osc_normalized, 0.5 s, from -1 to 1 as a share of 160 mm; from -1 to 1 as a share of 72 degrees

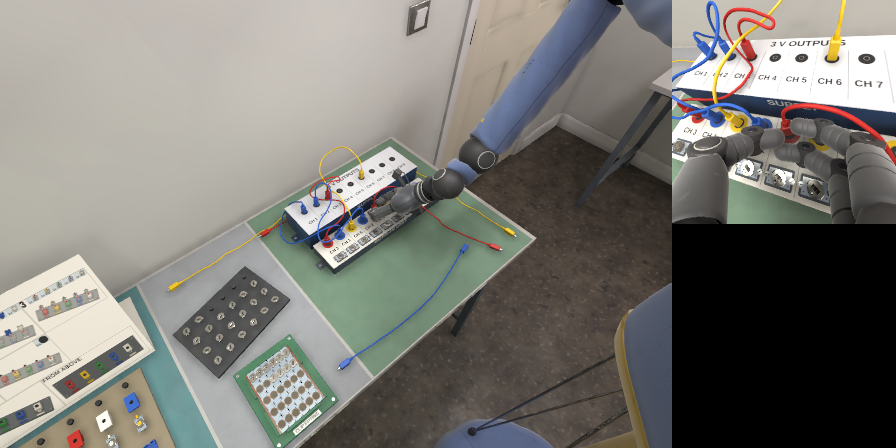R 554 -605 60, 66 -18 -73, -48 -85 -22, 0, tips 0 -11 159, 15 16 162, -15 0 156. Base. Camera 494 119 921, 15 -60 -79, -98 -20 -4

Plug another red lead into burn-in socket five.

[-0.002, 0.001, -0.026, 0.000, 0.000, 0.000, 1.00, 0.000, 0.000, 0.000, 0.000, 0.000, 0.000, 0.000, 0.000, 0.000, 0.000, 0.000, 0.000]
